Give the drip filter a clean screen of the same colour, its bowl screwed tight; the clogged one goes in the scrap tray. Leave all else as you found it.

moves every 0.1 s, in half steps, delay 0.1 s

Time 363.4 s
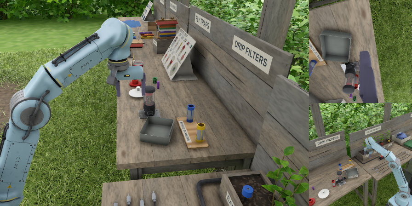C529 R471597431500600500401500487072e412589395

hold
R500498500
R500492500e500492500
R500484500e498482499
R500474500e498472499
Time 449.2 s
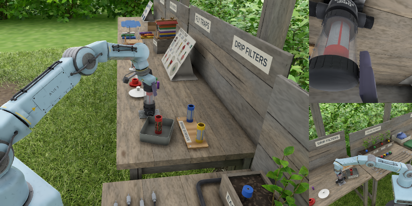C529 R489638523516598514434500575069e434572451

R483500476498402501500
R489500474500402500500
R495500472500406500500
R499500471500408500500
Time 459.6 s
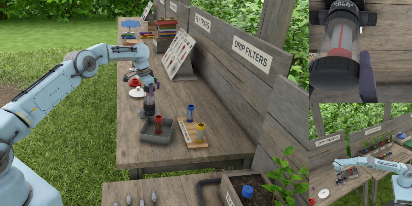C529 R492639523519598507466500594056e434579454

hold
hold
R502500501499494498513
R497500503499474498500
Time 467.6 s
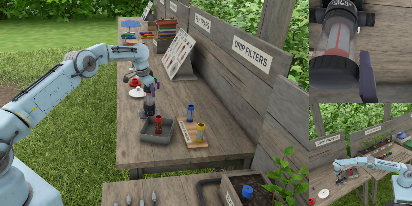C529 R491639524518598511449500586069e434578453

R474498482498400501500
R480500479500402500500
R485500475500404500500
R493500473498406501500
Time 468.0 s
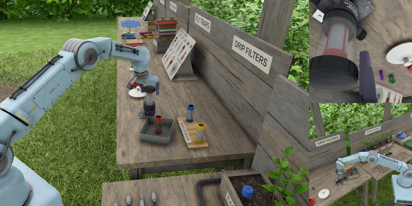C529 R486639520506598520404500529069e438566446

R497500472498408501500
R503500472500410500500
R505500474500412500500
R508500477498412501500
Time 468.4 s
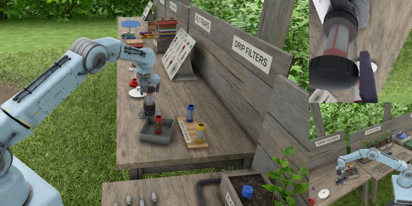C529 R486639514492598519408501460069e446564439

R514500482498412501500e546546486
R519500485500412500500e550560487
R524500487501422502500e531564498
R517500495500438500460
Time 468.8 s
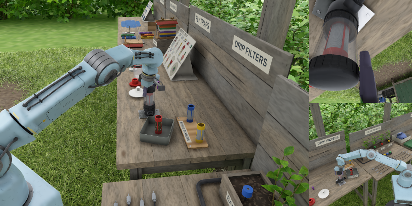C529 R489639509482598510452500412069e455573435

R507502502500476500460
R495502505500524500460
R489500511500560500460e492462492
R485502514500578500490e473446501
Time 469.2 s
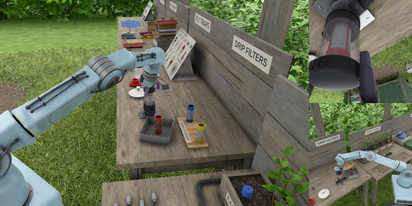C529 R490639510481598510456500410056e457579437

R486502518500586500490e456444512
R489502522500588500490e451456517
R494502522500590500500
R498502523500592500500
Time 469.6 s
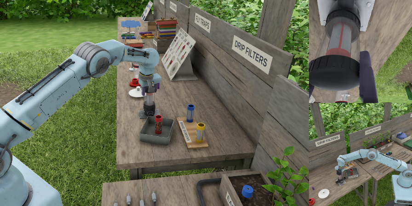C529 R487639514491598519410500456056e449568438

R502502524500590500500
R506502523500586500500
R508502521502578499500
R511502518502568499500
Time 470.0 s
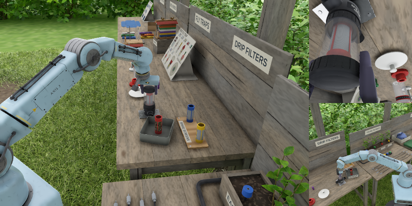C529 R487639518504598520402500522056e440565443

R512502515500558500500
R511502511500550500500
R511500511500546500500
R511500510502540499500
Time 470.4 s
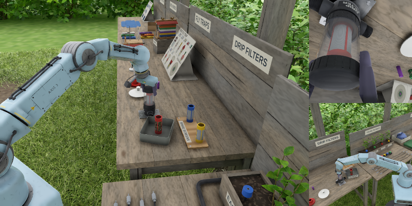C529 R488639521512598516421500561056e435568448

R510500508501532498500
R507500504502518499500
R505500503500506500500
hold
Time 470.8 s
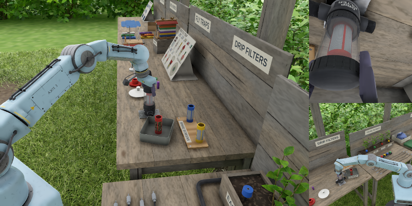C529 R490639522516598513435500576056e434572451

hold
R507500504500514500500
R512500505500532500500
R514500507502542499500
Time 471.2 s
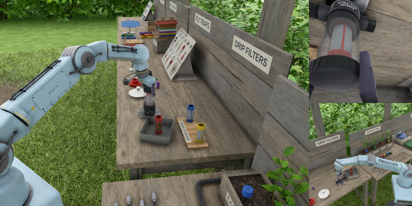C529 R490639522517598512442500581056e434573452

R516500504501544498500
R516500504501542498500
R513500503500538500500
R508500500500526500500
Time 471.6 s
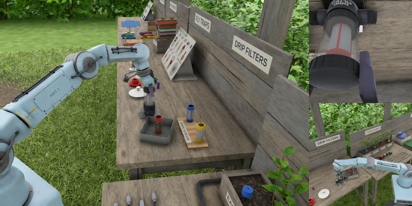C529 R493639523520598506468500595057e434580454

hold
hold
R492502502500482500513
R485502504500454500500
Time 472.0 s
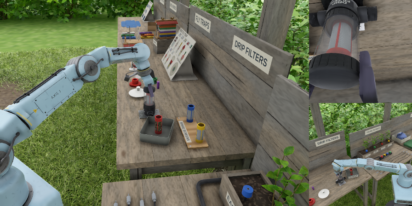C529 R493639523521598506473500596056e435583455

R479500497500426500500
R475498490498406501500
R475498484498400501500
R478500481500404500500
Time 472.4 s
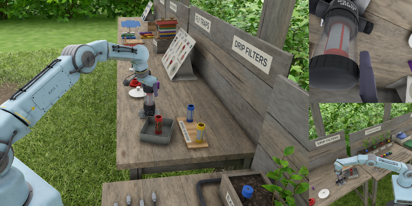C529 R488639522514598516423501563069e434572451

R487500475500406500500
R493498473498406501500
R500500475498412501500
R505500480500426500500
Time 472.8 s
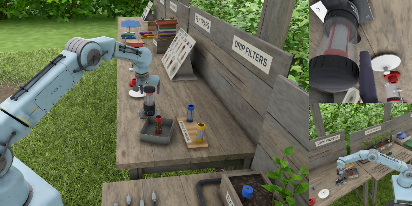C529 R486639517500598520400500497069e441564443

R507500488501452502460
R504500499501494502460
R502500508500528500460
R503500512499544498460
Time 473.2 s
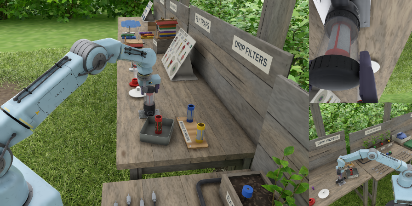C529 R486639515494598520403500474057e446566439

R504500515500550500490
R507500517500564500490
R509500518502576499490
R510500516501572498500
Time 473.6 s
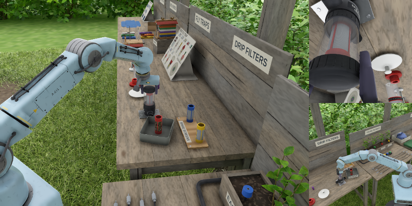C529 R487639518503598520401500513057e442566443

R511500511500566500500
R511500511500560500500
R511500510500552500500
R510500506500546500500
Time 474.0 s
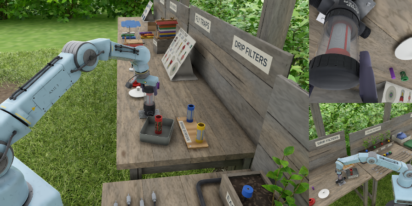C529 R488639521512598517418500557057e436569448

R509500504500536500500
R507500502499522498500
hold
hold
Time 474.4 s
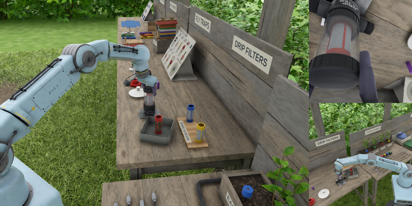C529 R489639522514598515427500569056e435571450

R502500499500504500516
hold
hold
hold
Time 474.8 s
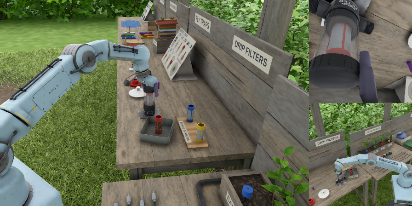C529 R489639522514598515428500569072e435571450

hold
R500498500
R499494502
R495480505
R491462506
